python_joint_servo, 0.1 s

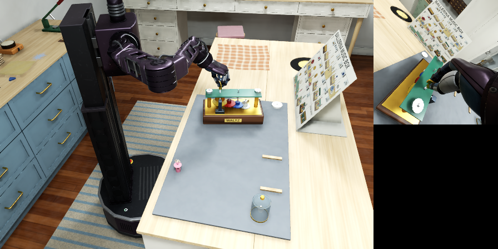R joints 115 66 -113 138 55 -76 85, 444 -208 1050, 7 0 -100, 99 -12 7, 0, tips 12 34 104, 20 44 106, 6 47 105, -8 36 47, -18 35 43. Torso joints 682. Base. Camera 245 -1234 1704, 4 77 -64, 99 -9 -5
arm.servo_j([2.011, 1.152, -1.966, 2.417, 0.964, -1.330, 1.485])
arm.gripper.move(0.000)
arm.move_thumb(0.012, 0.034, 0.104)
arm.move_index(0.020, 0.044, 0.106)
arm.move_middle(0.006, 0.047, 0.105)
arm.move_ring(-0.008, 0.036, 0.047)
arm.move_little(-0.018, 0.035, 0.043)
torso.move(0.682)
base.move(0.000, 0.000, 0.000)

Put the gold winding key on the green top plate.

arm.servo_j([1.995, 1.156, -1.970, 2.417, 0.946, -1.317, 1.493])
arm.move_thumb(0.014, 0.049, 0.098)
arm.move_index(0.018, 0.035, 0.102)
arm.move_middle(0.005, 0.040, 0.102)
arm.move_ring(-0.008, 0.035, 0.047)
